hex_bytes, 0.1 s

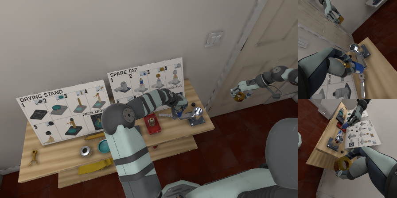R 452 723 501, -1 100 1, -98 -1 17, 44, tips 14 9 104, 19 65 105, 5 66 105, -8 36 47. L 141 750 438, 1 100 -1, -86 0 -51, 17, tips 13 -25 104, 20 -52 105, 5 -55 105, -8 -36 47. Base. Camera 909, -2 83 56, 100 3 0

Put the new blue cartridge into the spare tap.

800800800800800800A558008008008008008008008008008008008008316D77F07F48078E5FAE800800800800800800800800800800800800800800800
